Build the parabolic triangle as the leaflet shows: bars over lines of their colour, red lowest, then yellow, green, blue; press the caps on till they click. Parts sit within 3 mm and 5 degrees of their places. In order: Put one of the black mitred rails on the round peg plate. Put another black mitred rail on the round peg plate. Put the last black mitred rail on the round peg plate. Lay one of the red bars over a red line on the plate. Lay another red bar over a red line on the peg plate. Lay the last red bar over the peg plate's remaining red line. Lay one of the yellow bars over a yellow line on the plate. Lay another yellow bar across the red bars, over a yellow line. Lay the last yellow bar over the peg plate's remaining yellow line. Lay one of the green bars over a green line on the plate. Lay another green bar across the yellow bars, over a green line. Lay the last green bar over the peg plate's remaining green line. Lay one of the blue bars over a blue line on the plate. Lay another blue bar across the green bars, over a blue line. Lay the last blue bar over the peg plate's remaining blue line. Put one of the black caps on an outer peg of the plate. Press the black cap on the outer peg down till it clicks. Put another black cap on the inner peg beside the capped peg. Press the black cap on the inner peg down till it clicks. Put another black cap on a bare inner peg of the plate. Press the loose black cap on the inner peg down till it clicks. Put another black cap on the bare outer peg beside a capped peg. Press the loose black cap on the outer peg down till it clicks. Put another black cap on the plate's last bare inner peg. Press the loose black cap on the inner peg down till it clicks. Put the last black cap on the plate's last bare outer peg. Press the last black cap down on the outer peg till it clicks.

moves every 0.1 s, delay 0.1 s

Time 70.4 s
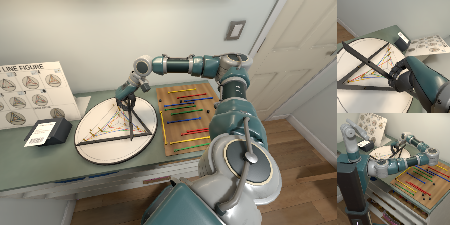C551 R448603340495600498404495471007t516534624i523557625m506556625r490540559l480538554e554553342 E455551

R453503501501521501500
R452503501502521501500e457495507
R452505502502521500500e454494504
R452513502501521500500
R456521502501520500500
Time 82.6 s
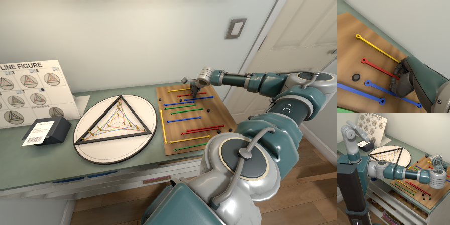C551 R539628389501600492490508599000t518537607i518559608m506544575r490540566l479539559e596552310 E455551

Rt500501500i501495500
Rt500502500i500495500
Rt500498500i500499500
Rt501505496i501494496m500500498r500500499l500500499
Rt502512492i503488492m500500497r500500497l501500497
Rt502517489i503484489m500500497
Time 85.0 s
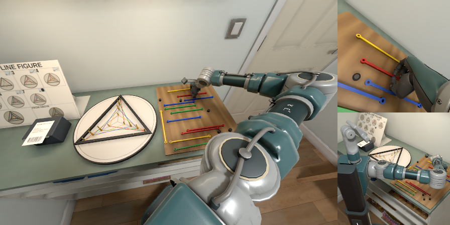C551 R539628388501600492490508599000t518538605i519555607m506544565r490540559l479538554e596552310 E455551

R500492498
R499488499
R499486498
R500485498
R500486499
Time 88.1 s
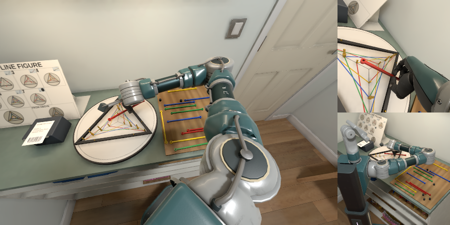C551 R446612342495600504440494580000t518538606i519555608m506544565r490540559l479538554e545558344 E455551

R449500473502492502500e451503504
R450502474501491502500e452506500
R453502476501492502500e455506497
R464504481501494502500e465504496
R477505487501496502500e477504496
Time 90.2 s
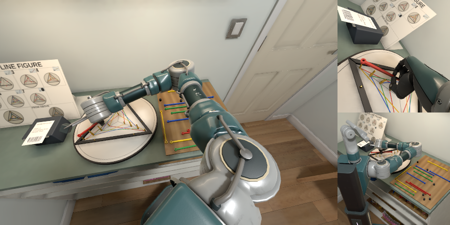C551 R416616327491599506428490569000t518538606i519555608m506544565r490540559l479538554e513562344 E455551

R501510499
R500506499
R500504499
R500504499
R500502499
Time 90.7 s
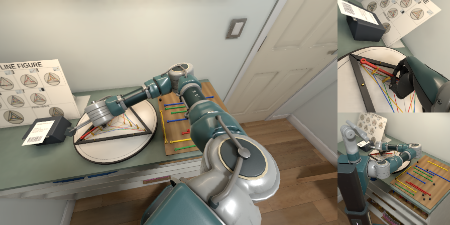C551 R416621327491599506428490569000t518538606i519555608m506544565r490540559l479538554e513564344 E455551

R500501499
hold
hold
R500503499
R500507499
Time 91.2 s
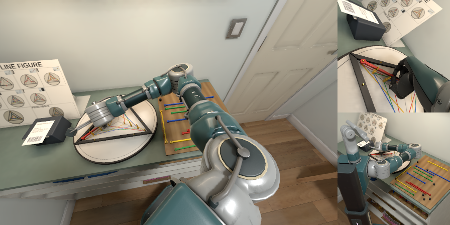C551 R416622327491599506428490569000t518538606i519555608m506544565r490540559l479538554e513565344 E455551

R500509499
R500508499
R501506499
hold
hold
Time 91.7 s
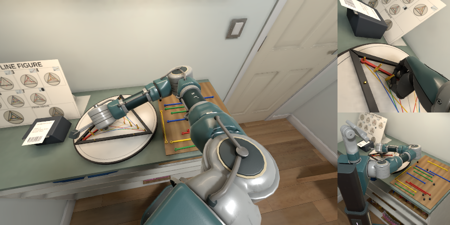C551 R416626327491599506428490569000t518538606i519555608m506544565r490540559l479538554e513567344 E455551

R500500499t501512493i502488492
Rt501504498i501495498
Rt500499500i500501500
Rt500498500
Rt499498500i499503500
Rt499497500i499503500
Rt500495501i499506500m500500501r500500501l500500501
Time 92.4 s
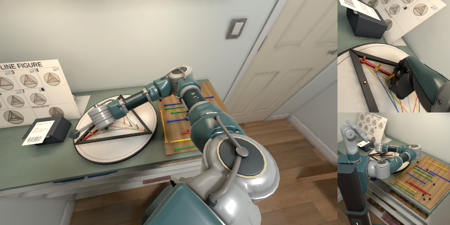C551 R416626327491599506428490569000t518537606i519557608m506544565r490540559l479538554e513567344 E455551

Rt500495501i499504500m500500505r500500502l500500503
Rt500495501m500500506r500501504
Rm500500506r500501504l500500503
Rt500497501m500500502r500500504l500501503
Rm500500502l500500502
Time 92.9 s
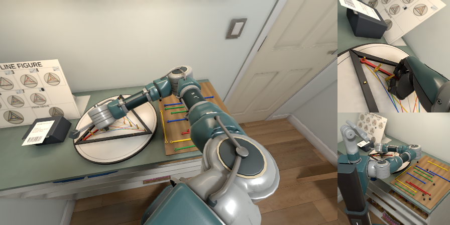C551 R416626327491599506428490569006t517532606i518562608m506544571r491540562l479538557e513567344 E455551

Rm500500502r500500502l500500501
Rl500500501
Rt500498502
hold
R500496498
R500491498
R500483499t501500500e502489502
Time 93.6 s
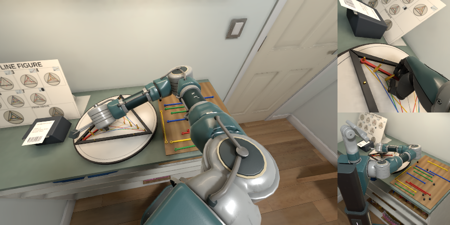C551 R416625327491599506428490569008t517530607i518562608m506543574r491540565l478539560e513567344 E455551

R500478499t500502499e501486502
R500476499e502488502
R501480498500499500500t500502499e504491502
R506489499500496500500e510495502
R514499499500493500500e520498503
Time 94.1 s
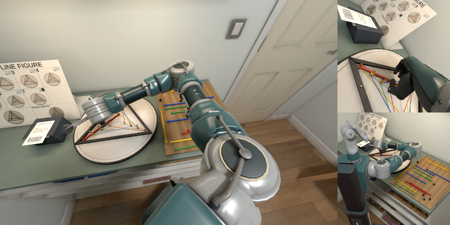C551 R416616327491599506428489568007t517531607i518562608m506543574r491540565l479539560e514562344 E455551

R525500499500488501500e536496504
R534496498500483501500
R538493498500480501500
R539494498500480501500
R538495498500480501500
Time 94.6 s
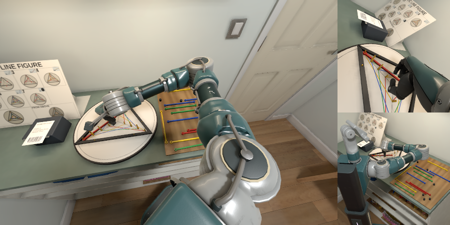C551 R429614327488599504414488550006t518532606i518562608m506543574r491540565l479539560e533559346 E455551

R538496499500480500500
R538496499500480500500
R538497499500480501500
R539499498500480501500
R538500498500480501500
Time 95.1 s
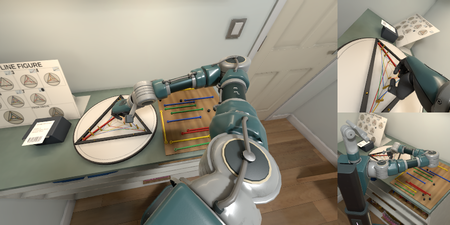C551 R449612327486599500402486517006t518532606i518562608m506543574r491540565l479539560e559555340 E455551

R538501499500480500500
R538503499500480500500
R538503499500480500500
R538503499499479500500
R538503499499479500500
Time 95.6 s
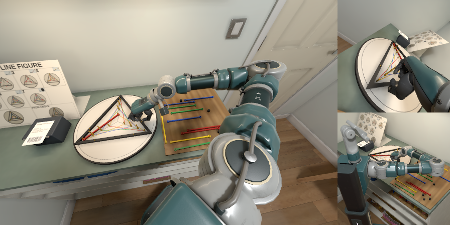C551 R468612326485599495403485482006t518532606i518562608m506543574r491540565l479539560e578554329 E455551

R538503498500479501500
R538503498500479501500
R538503497499479500500
R538503498499479499500
R538503498499479499500
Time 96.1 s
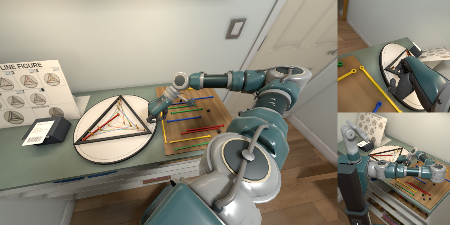C551 R487614326485598489416482449006t518532606i518562608m506543574r491540565l479539560e588554320 E455551

R538503498500479500500
R538504498500479500500
R539504499500479499500
R539504499499479498500
R539504499499479498500
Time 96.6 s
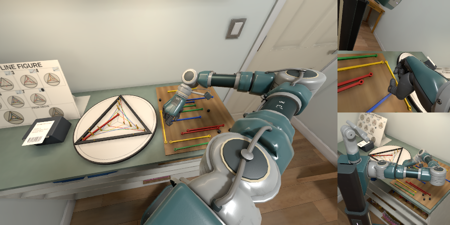C551 R507615326489598485439481423006t518532606i518562608m506543574r491540565l479539560e592553316 E455551

R538504498499479499500
R538504498500479499500
R539504498500479499500
R539505499500479498500
R538505499499479498500
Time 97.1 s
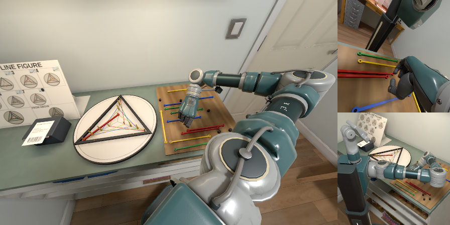C551 R526617325494598481470480407006t518532606i518562608m506543574r491540565l479539560e595553313 E455551

R538505499499480498500
R536505498500481498500
R529505498500484498500
R519504499500489499500
R509503500500494499500
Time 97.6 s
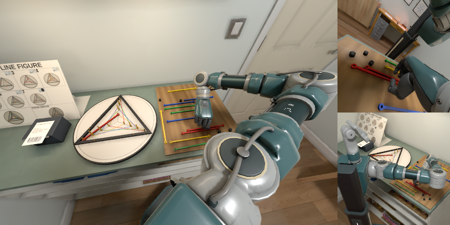C551 R544620325501598479501479402006t518532606i518562608m506543574r491540565l479539560e596551310 E455551

hold
R500500499
hold
R503499499
R520499501503500500500
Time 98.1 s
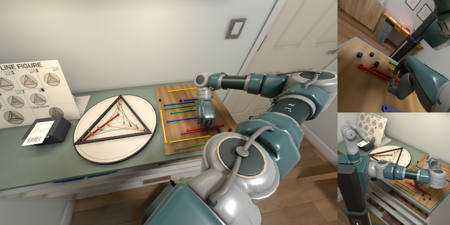C551 R547620325503598479506479402006t518532606i518562608m506543574r491540565l479539560e597551310 E455551

R538498503506501501500e518502472
R548500504507501501500e519494467
R545503503506500501500e514487473
R529502502e506488487
R510500501502500499500e502495495
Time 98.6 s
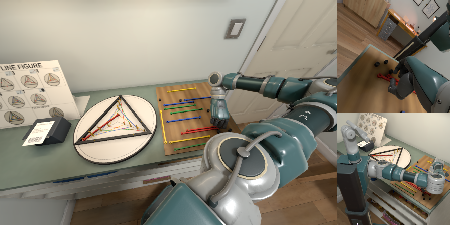C551 R564621327501599487506487401006t518532606i518562608m506543574r491540565l479539560e603549298 E455551

hold
hold
R478498498497499500500
R458496497495499499500
R448498497493499499500
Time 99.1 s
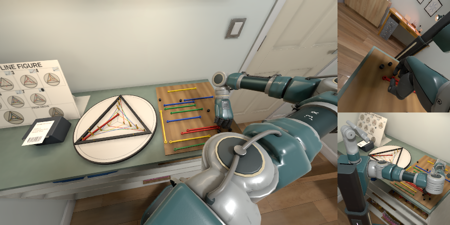C551 R564621328501599488506488401006t518532606i518562608m506543574r491540565l479539560e603547299 E455551

R453500496494500499500
R471501497496500499500
R489500498
hold
hold
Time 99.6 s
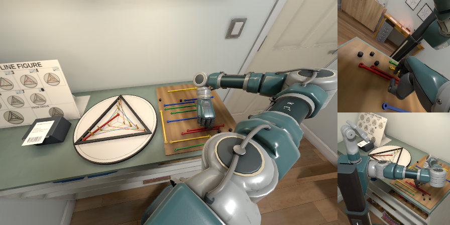C551 R547620326504598479507479402006t518532606i518562608m506543574r491540565l479539560e596550311 E455551

R520499500503500501500
R540498502505500501500
R551500502507501501500e521494465
R546502502506501501500e517495469
R528502501504500501500
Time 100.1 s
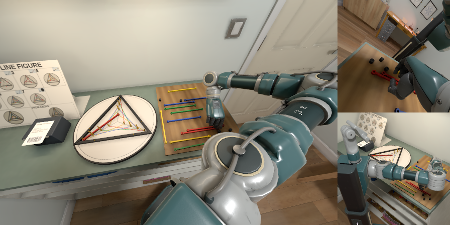C551 R559620327502599485506485401006t518532606i518562608m506543574r491540565l479539560e601548302 E455551

R510501500
hold
hold
hold
hold
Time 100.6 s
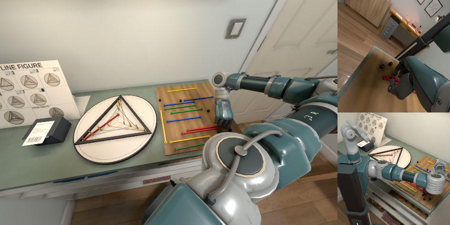C551 R566621328501599489506489401006t518532606i518562608m506543574r491540565l479539560e604548297 E455551

hold
R498499500
hold
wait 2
R479498498498500499500
R459496496495500499500
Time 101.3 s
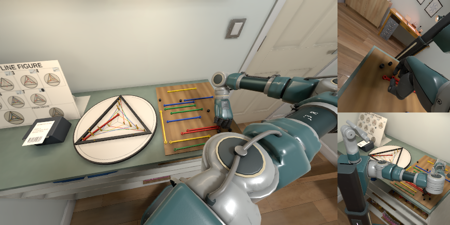C551 R566621328501599489506489401006t518532606i518562608m506543574r491540565l479539560e604548297 E455551

R448497496493499499500
R454500496494499499500
R471501497496500499500
hold
R499500498
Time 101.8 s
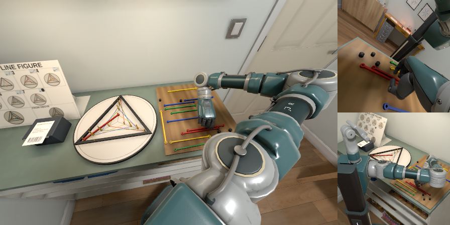C551 R547621326504598480507479402006t518532606i518562608m506543574r491540565l479539560e596551311 E455551

hold
R503499499501500501500
R520498501503500501500
R539498502505500501500
R549500502507501501500e520493466
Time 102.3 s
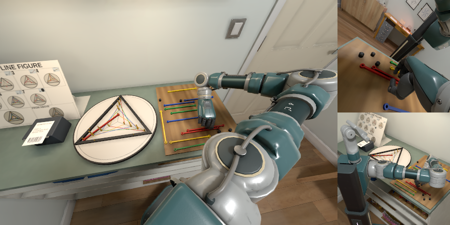C551 R549620326503598481507481402006t518532606i518562608m506543574r491540565l479539560e597550309 E455551

R546502502506501501500e517495469
R529502501504500500500
hold
hold
R498500500
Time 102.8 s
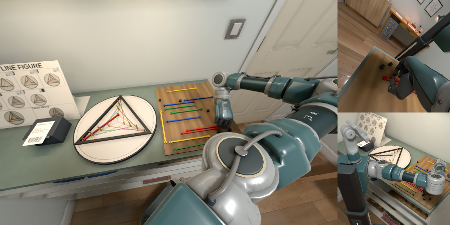C551 R566621328501599489506489401006t518532606i518562608m506543574r491540565l479539560e603548297 E455551

hold
hold
R479497498497500500500
R459496496495500499500
R448498496494499499500
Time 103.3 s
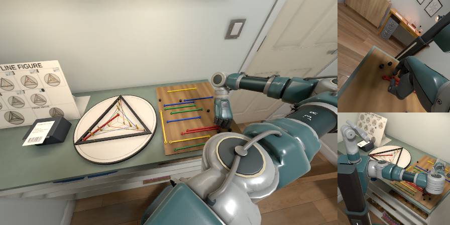C551 R564621328501599488506487401006t518532606i518562608m506543574r491540565l479539560e603548299 E455551

R453500496494499499500
R470501497
R489500498498500500500
hold
hold
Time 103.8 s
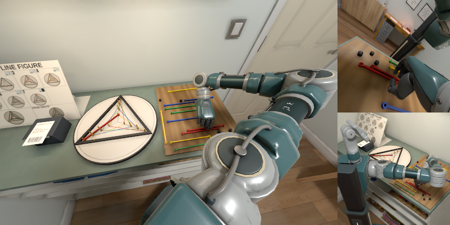C551 R546621326504598480507479402006t518532606i518562608m506543574r491540565l479539560e596551311 E455551

hold
R499500499
R510500500502501500500
R530500501504501501500
R545502502506501501500
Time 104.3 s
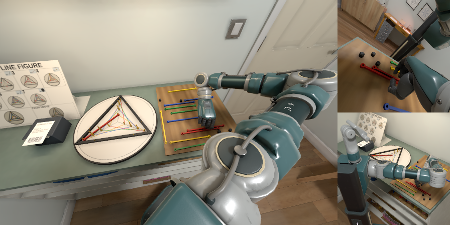C551 R549621326503598481507481402006t518532606i518562608m506543574r491540565l479539560e597551310 E455551

R549505502507501501500e518493468
R538506502505500501500e512496477
R519503501503500500500e505500490
R504500500
hold
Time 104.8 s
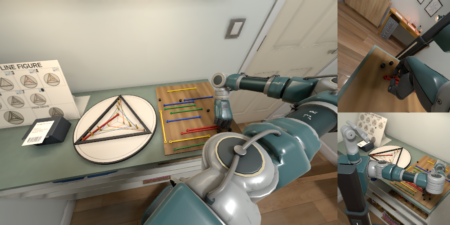C551 R566623328501599489506489401006t518532606i518562608m506543574r491540565l479539560e603548298 E455551

hold
R499504499
R499509499
R500511500
R500510500
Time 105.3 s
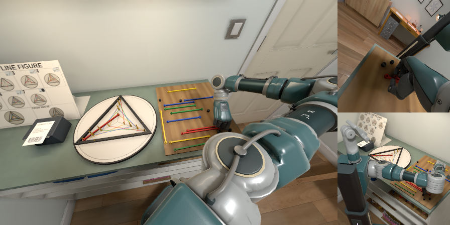C551 R566625328501599489506489401006t518532606i518562608m506543574r491540565l479539560e603548298 E455551

R499507499
R499505499
hold
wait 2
Rt500504501i501495500
hold
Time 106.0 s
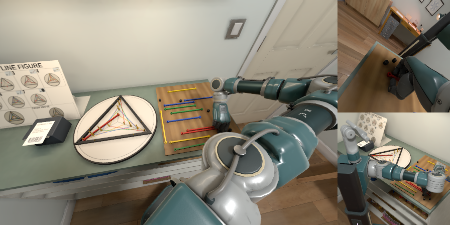C551 R566628328501599489506489401005t518532606i518562608m506543574r491540565l479539560e602548300 E455551

Ri501494500
Ri500494499
Rt500502500i500495499
Rt500502500i501495499
Rt500501498i500497498
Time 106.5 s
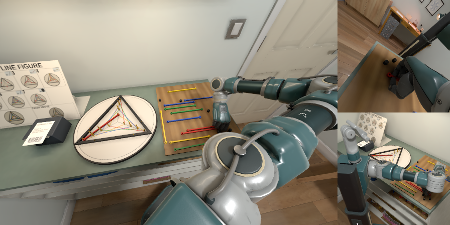C551 R566628328501599489506489401000t517535606i519554608m506543574r491540565l479539560e602548300 E455551

Rt501508495i502491494m500500498r499500498l501501498
Rt502515491i503486490m500500497r500500497
Rt502517490i503485489m500500497l501500497
R499500500t502518490i503484489m500500497r500500497l500500497
R499499503m500500497r500500497
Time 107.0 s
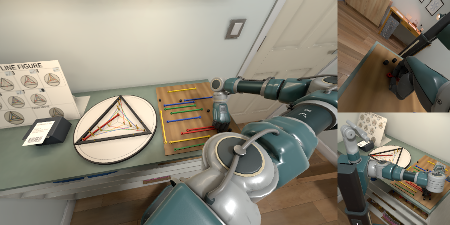C551 R566628328501599489506489401000t518536605i519553607m506543571r490540563l479539557e602548300 E455551

R498499507m500500497l500500498
R497499510i503483488m500500497r500500497l501501498
R497499511
R498499509m500500497r500501497l500501498
R499500505
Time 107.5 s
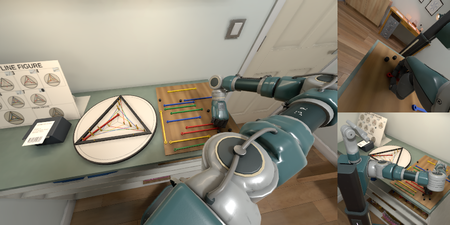C551 R565628332501599489506489401000t517536606i519553608m506544566r490540559l479540554e601549302 E455551

Rm500500497l500500498
Rm500501498r499501499l500501498
hold
hold
Rt501509495i501491494
Rt501500500i500499500m500499500r501500500l500499501
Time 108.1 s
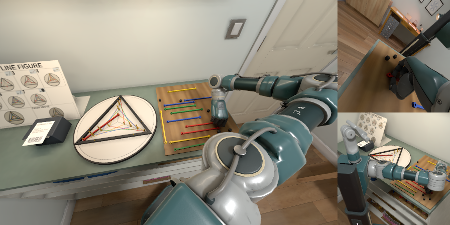C551 R565628333501599489506489401000t517536606i519553608m506545563r490542557l478542551e600549303 E455551

Rt500499500i499501500
Rt500498500i497502500
Rt500497500i499503500
Rt500497500i500503500
Rt500494501i499508500m500500504r499499502l501499502
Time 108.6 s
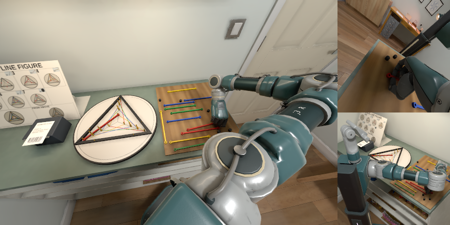C551 R565628333501599489506489401000t518534606i520555608m506544563r491542557l478541552e600549303 E455551

Rt499494501i498507500m500500506r499498506l501499504
Rt499494501i498504499m500501507l500499503
Rm500500506
R499498500t500497501m500500505r500500502l500500502
R499494500m500500502r500500502
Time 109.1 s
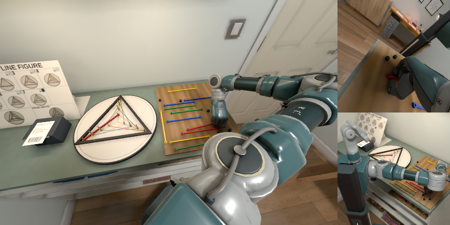C551 R565628333501599489506489401009t517529606i518562608m506544570r490540562l478539555e600549303 E455551

R499489499t500500501m500500502r500500502
R499485499t500504500r500500502l500500502
R496484498t500505499r500500502
R491486498
R482489497t500502500l501500501
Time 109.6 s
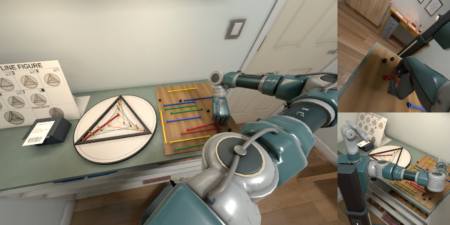C551 R565623333501599489506489401008t517530607i518562608m507543574r490540565l478539558e601548302 E455551

R471493495
R465497494
R464501494
R471504495
R481505496
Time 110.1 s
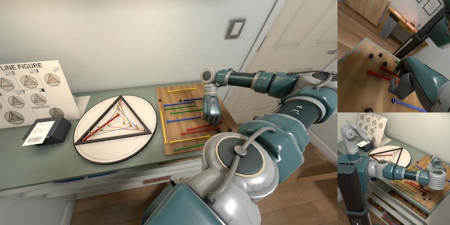C551 R552620331502599489506489401006t517532607i518562608m507543574r490540566l479539559e598549307 E455551

R490503498
R496501499
hold
hold
hold
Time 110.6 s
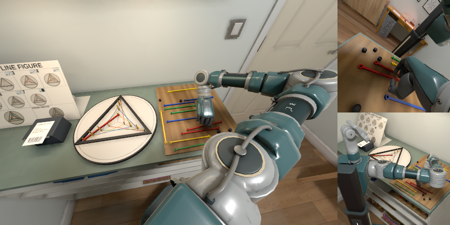C551 R546621330501599489506489401006t517532607i518562608m507543574r490540566l479539559e596550310 E455551

R500506495497494500500
R500512492495489499500
R500514493496490499500
R500512497
R500509499
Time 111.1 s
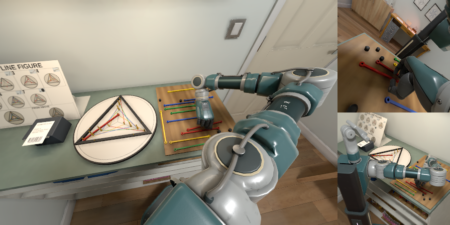C551 R547625328503599484516484403006t517532607i518562608m507543574r490540566l479539559e594551313 E455551

R500507499
hold
hold
Rt500502500i500498501
Rt500504500i500496501
hold
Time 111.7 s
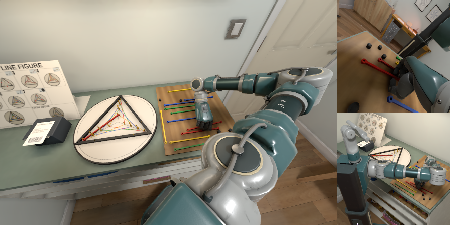C551 R547628329504599484517484403005t517532606i518561607m507543574r490540566l479539559e593551314 E455551

Rt500503500i500495500
Rt500502500i500495500
hold
Rt500502500i500495500
Rt501501499i501497499
